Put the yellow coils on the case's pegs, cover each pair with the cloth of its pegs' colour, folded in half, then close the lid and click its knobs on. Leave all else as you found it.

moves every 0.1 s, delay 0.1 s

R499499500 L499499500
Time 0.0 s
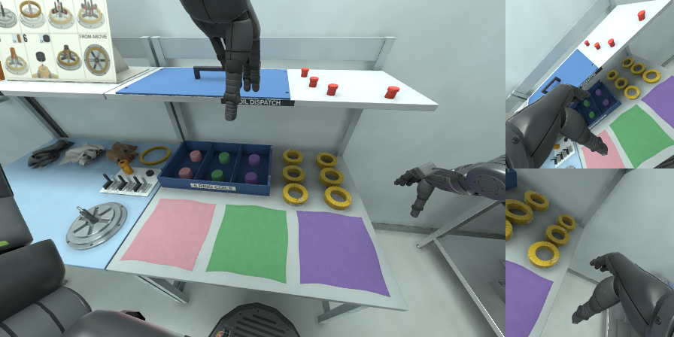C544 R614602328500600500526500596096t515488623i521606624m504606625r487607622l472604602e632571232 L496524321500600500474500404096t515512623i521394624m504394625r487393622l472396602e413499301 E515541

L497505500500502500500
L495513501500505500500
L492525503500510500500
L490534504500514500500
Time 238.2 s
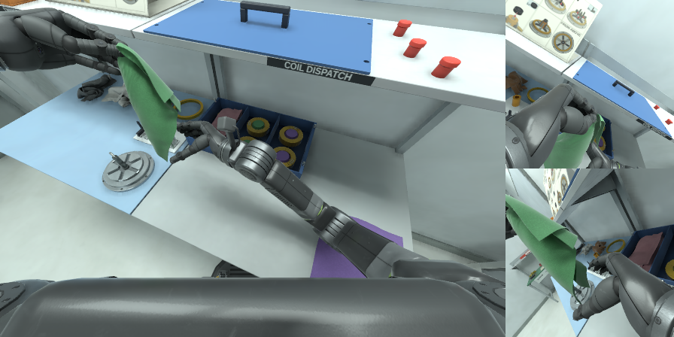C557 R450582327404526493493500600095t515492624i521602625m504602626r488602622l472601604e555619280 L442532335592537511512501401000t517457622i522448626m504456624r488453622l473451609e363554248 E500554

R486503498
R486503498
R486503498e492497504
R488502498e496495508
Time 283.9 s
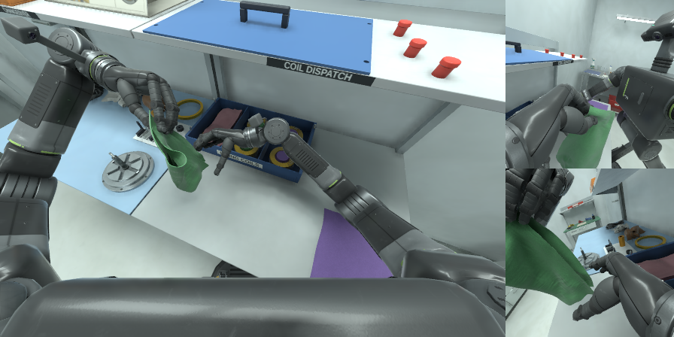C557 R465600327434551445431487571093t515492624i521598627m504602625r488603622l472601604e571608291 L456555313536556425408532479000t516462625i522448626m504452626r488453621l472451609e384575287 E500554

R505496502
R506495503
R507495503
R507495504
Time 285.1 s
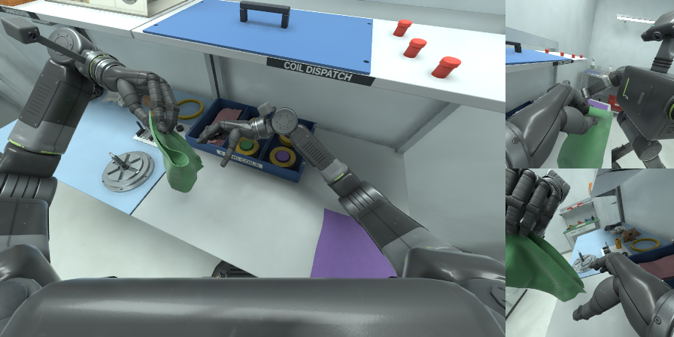C557 R471595331434551445431487571093t515492624i521598626m504602625r488603622l472601604e574605293 L456555313536556425408532479000t516462625i522448626m504452626r488453621l472451609e384575287 E500554

R502498500
hold
hold
hold
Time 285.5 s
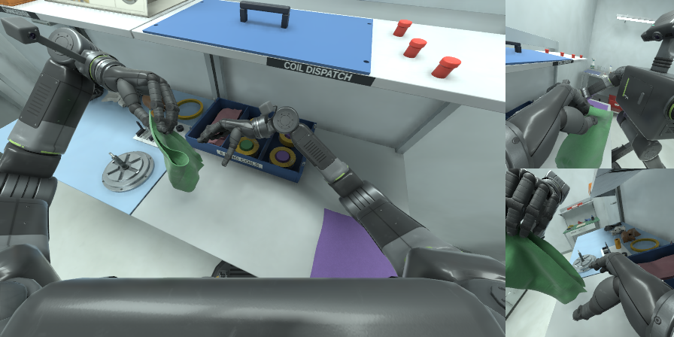C557 R471595332434551445431487571093t515492624i521598626m504602625r488603622l472601604e574605293 L456555313536556425408532479000t516462625i522448626m504452626r488453621l472451609e384575287 E500554

hold
hold
hold
hold
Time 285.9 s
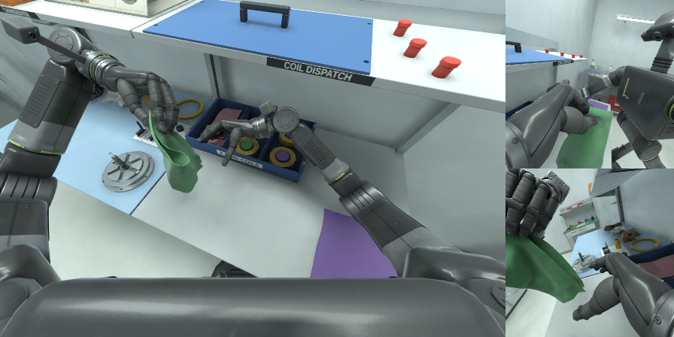C557 R471595332434551445431487571093t515492624i521598626m504602625r488603622l472601604e574605293 L456555313536556425408532479000t516462625i522448626m504452626r488453621l472451609e384575287 E500554

hold
hold
hold
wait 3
R498501497t500502501i500505499m500499500r500499500l500499500
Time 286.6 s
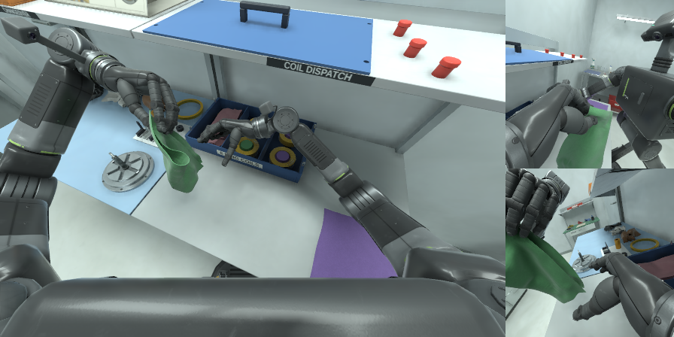C557 R471595332434551445431487571093t515492624i521598626m504602625r488603622l472601604e574605293 L456555313536556425408532479000t516462625i522448626m504452626r488453621l472451609e384575287 E500554

R494503496t500508501i500499499m500494500r500493500l500495503
R490505493t500513500i500493499m500488500r500488500l500492504
R489506493t500510500i500490500m500488500r500488500l500498501e495502500
R487507492t500508499i500490499m500488500r500489500l500498501e494502500
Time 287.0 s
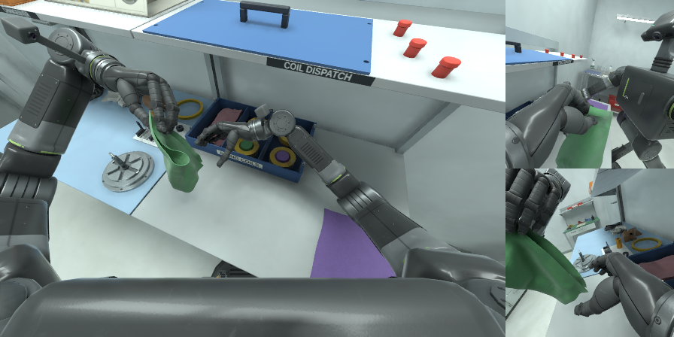C557 R468597330434551445431487571074t515503625i521593626m504591625r488592622l473595607e572606293 L456555313536556425408532479000t516462625i522448626m504452626r488453621l472451609e384575287 E500554

R487506493t500503500i500496500m500495500r500495500l500495502
R487507491t500504500i500496500m500496500r500496500l500492503
R488507492t500504500i500498500l500493502
R488507492t501517499i500491500m500495499
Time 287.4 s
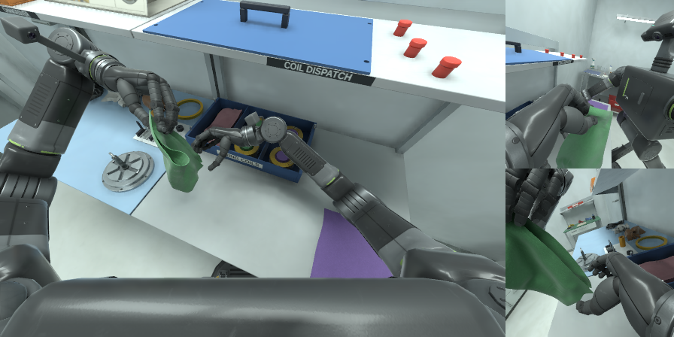C557 R463600327434551445431487571064t515507625i521587626m504585625r488586622l473589609e570607292 L456555313536556425408532479000t516462625i522448626m504452626r488453621l472451609e384575287 E500554

R488506492t501500500i500499500m500499500l500499500
R489506493t500497500i500499500
R492504495i500502500
R496502496m500501500
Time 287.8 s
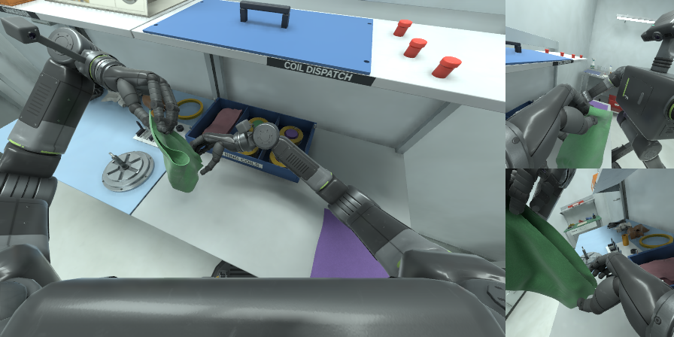C557 R458603325434551445431487571058t515511625i521584625m504584625r488585622l473587609e567608291 L456555313536556425408532479000t516462625i522448626m504452626r488453621l472451609e384575287 E500554

R499500498
hold
hold
Rt500505500i500495500m500495500r500495500l500496500
hold
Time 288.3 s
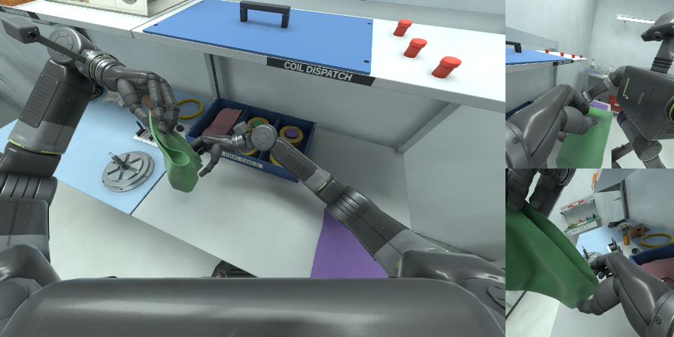C557 R457603325434551445431487571059t515510625i521583626m504583625r488584622l473586610e566609291 L456555313536556425408532479000t516462625i522448626m504452626r488453621l472451609e384575287 E500554

Ri500495500m500495500r500495500l500496500
Rt500504500i500495500m500495500r500495500l500497500
Rt500504500i500495500m500495500r500495500l500496500
Rt500504500i500495500m500495500r500495500
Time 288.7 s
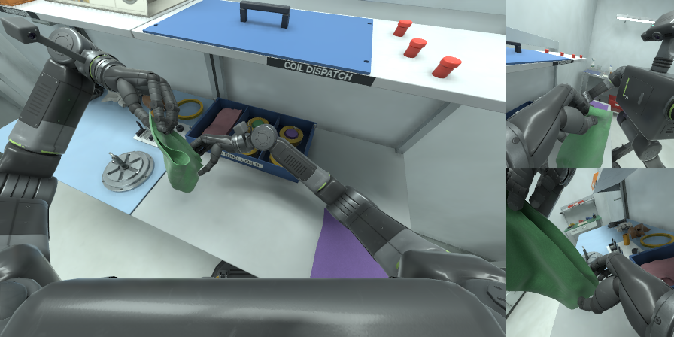C557 R457603325434551445431487571047t515515625i521577626m504577625r488578622l473582610e566609291 L456555313536556425408532479000t516462625i522448626m504452626r488453621l472451609e384575287 E500554

Rt500504500i500495500m500495500r500495500l500497500
Rt500504500i500494500m500495500r500495500l500497500
Rt500504500i500494500m500495500r500495500l500496500
Rt500505500i500494500m500495500r500495500
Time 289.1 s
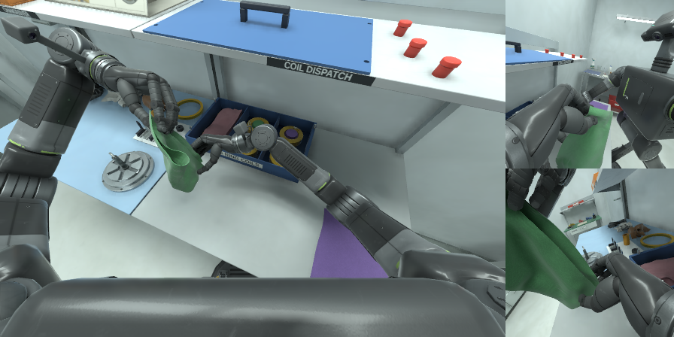C557 R457603325434551445431487571035t515520625i521569626m504570625r488571622l473577609e566609291 L456555313536556425408532479000t516462625i522448626m504452626r488453621l472451609e384575287 E500554

Rt500505500i500494500m500495500r500495500l499496500
Rt500505500i500494500m500495500r500495500
Rt500505500i500494500m500495500r500495500l500496500
Rt499505500i500494500m500495500r500495500l500495500
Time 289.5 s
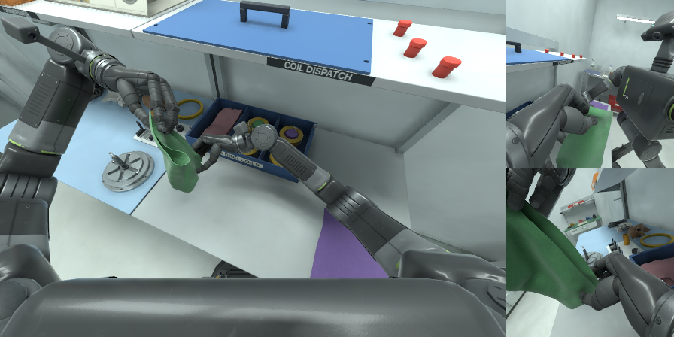C557 R457603325434551445431487571022t516526625i521562626m504564625r488565622l472573609e566609291 L456555313536556425408532479000t516462625i522448626m504452626r488453621l472451609e384575287 E500554

Rt499505500i500494500m500495500r500495500l500495500
Rt500505500i500494500m500495500r500495500l500495500
Rt500506500i500494500m500495500r500495500l500494500
Rt500506500i500494500m500495500r500495500l500494500
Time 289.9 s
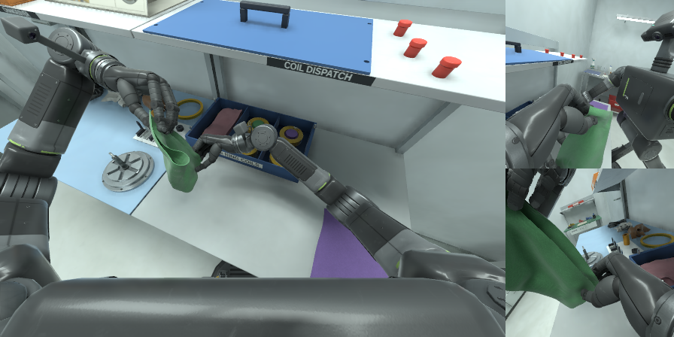C557 R457603325434551445431487571010t515532625i521555626m504558626r488559622l472566610e566609291 L456555313536556425408532479000t516462625i522448626m504452626r488453621l472451609e384575287 E500554

Rt500506500i500493499m500495500r500495500l500494500
Rt500506500i500493499m500495500r500495500l500494500
Rt500506500m500494500r500495500l500494500
Rt500508499m500494499r500495500l500494500
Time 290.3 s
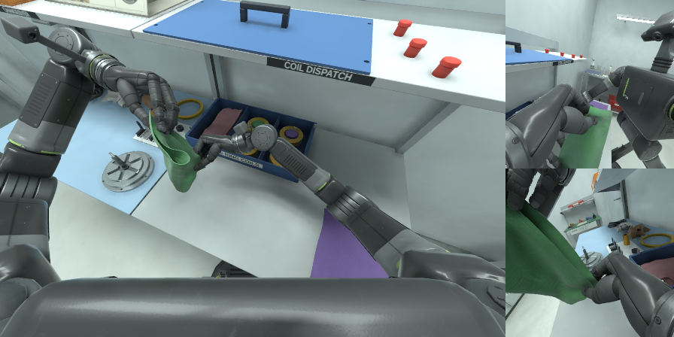C557 R457603325434551445431487571001t515536626i521551626m504553626r488552622l472558610e566609291 L456555313536556425408532479000t516462625i522448626m504452626r488453621l472451609e384575287 E500554

Rt500505499i500497499m500496499r500494500l500494500
Rt503526490i499487495m500494496l500492500
Rt506545475i497475488m501488493
Rt510555459i495467481m501484490
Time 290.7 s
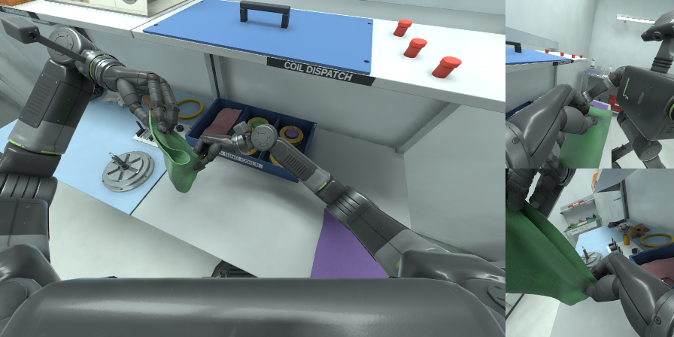C557 R457603325434551445431487571000t515538625i523552626m504550625r488547622l472551610e566609291 L456555313536556425408532479000t516462625i522448626m504452626r488453621l472451609e384575287 E500554

Rt510553460
hold
Rt510552461
Rm501483490
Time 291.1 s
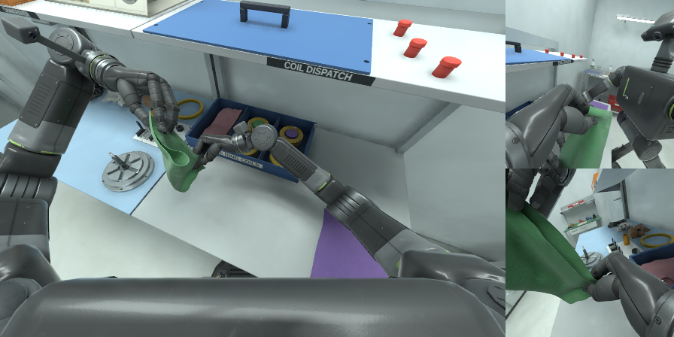C557 R457603325434551445431487571000t514541624i522552626m505551626r488547622l472549610e566609291 L456555313536556425408532479000t516462625i522448626m504452626r488453621l472451609e384575287 E500554

Rt510552461i495467480
hold
Rt510552461
hold
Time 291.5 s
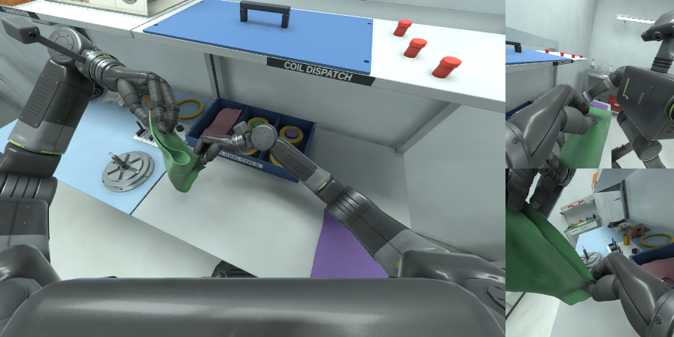C557 R457603325434551445431487571000t514542624i522552626m503551625r488547622l472549610e566609291 L456555313536556425408532479000t516462625i522448626m504452626r488453621l472451609e384575287 E500554

Ri495466480
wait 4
R503499501502500499500 L501500498502500500500
R504498503505499498500 L501503497504500500500
R506497506508499497500 L500505495506501499500
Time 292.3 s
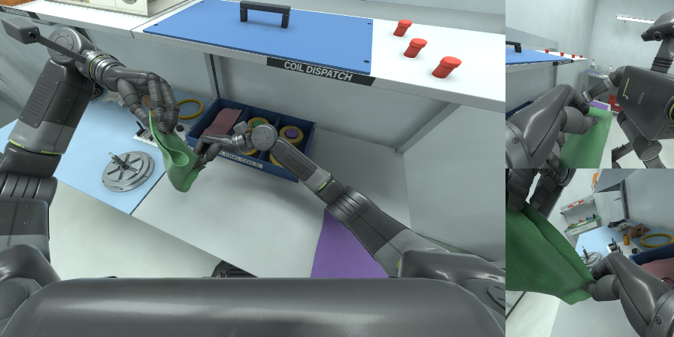C557 R457603325434552446431486571000t514542624i522552626m503551625r488547622l472549610e566609291 L456556313536556426408532480000t516462625i522448626m504452626r488453621l472451609e384575287 E500554

R506496507510499497500 L500508494508502499500
R508495509512499496500 L499510493510503499500
R509495511514499495500 L500511492512503499500
R510495512515499494500 L500512492513503499500
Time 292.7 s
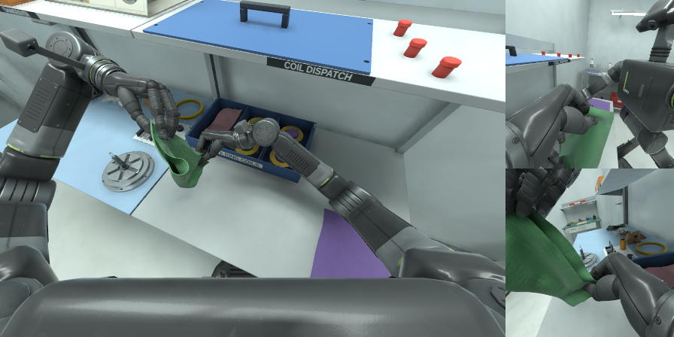C557 R460603329438563453429480567000t514542624i522552626m503551625r488547622l472549610e569605295 L455560311535564432408536487000t516462625i522448626m504452626r488453621l472451609e383577285 E500554

R510495511515499494500 L500512492513503499500
R509495510515499494500 L500513492513503498500e494501491
R509495510515499494500 L500513493513503498500
R508494509516499494500 L500513493512503499500
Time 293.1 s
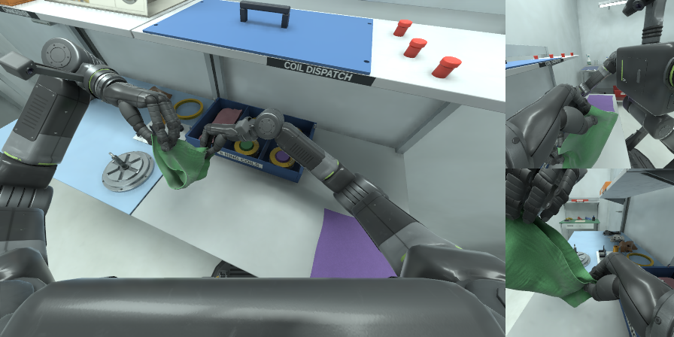C557 R464602334445576467426473561000t514543624i522552626m503551625r488547622l472549610e571600298 L455565309534575443408540497000t516462625i522448626m504452626r488453621l472451609e381578281 E500554

R508494509515499494500 L500513494512503499500
R508494508515498494500 L500513494513503499500
R507495508515498494500 L500514494513503498500
R506495507515499494500 L501514494512503498500
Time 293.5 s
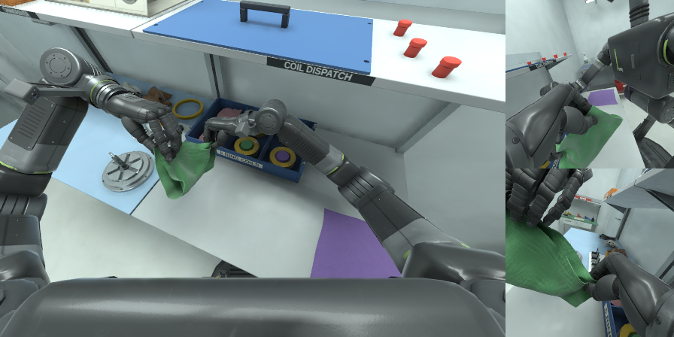C557 R467600338452586483422468554000t514543624i522552626m503551625r488547622l472549610e573596301 L454571307534583455409541508000t516462625i522448626m504452626r488453621l472451609e379580278 E500554

R506494506515499494500 L501514495512503499500
R507494506515499494500 L501514495513503499500
R507494506516499494500 L501515496513503499500
R506495505515499494500t510550462 L502515496513503498500
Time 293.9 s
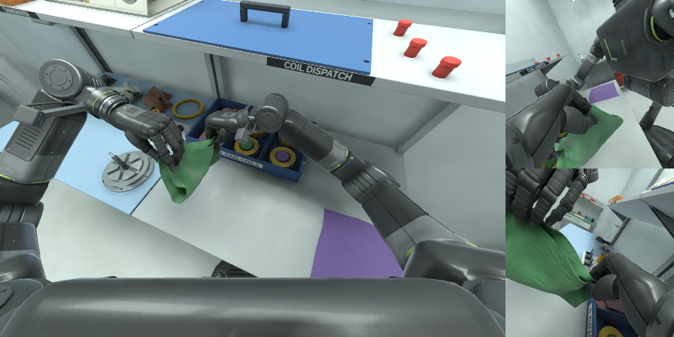C557 R469599342460592500418464545000t514543624i522552626m503551625r488547622l472549610e575593302 L454578306534589469411541518000t516462625i522448626m504452626r488453621l472451609e378582274 E500554

R505494505515499494500 L502515497512503498500
R505494505515499494500 L502516497513503499500
R506494504516498494500 L502516498513503499500
R506494504516498494500 L502516497513503499500m502516490
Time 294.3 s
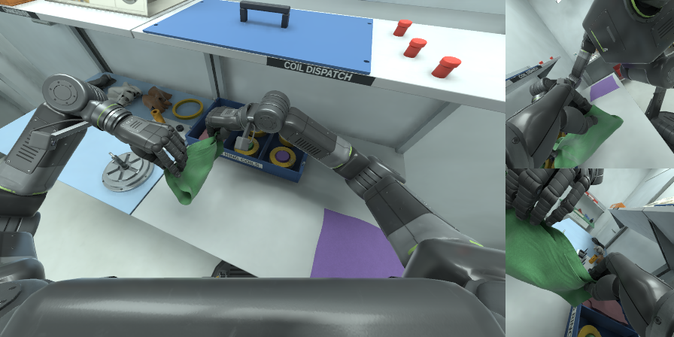C557 R471597345468593519415463537000t514544624i522552626m503551625r488547622l472549610e576590304 L455585306535592483413539529000t516462625i522448626m504453626r488453621l472451609e377584269 E500554

R505494504515499494500 L502516498512503498500
R504495504513499494500 L502515498511503499500
R504496503511499495500 L502513498510503499500
R504496502509499497500 L502509498508502499500
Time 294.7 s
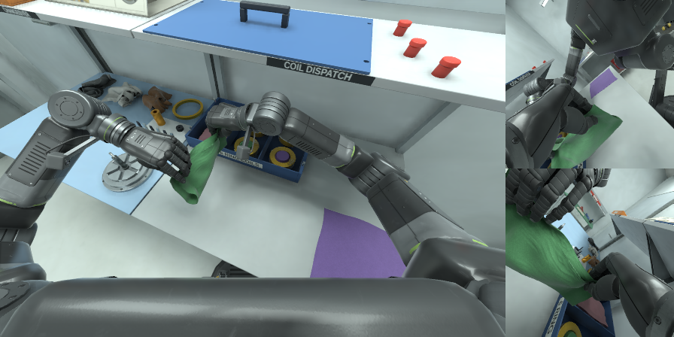C557 R473595348475590536411464528000t514544624i522553626m503551625r488547622l472549610e577588305 L455591306537593496415535538000t516462625i522448626m504453625r488453621l472451609e376586265 E500554

R503497501507500498500 L502506499506501499500
R502498500504500498500 L501503499
R501499500502500499500
hold
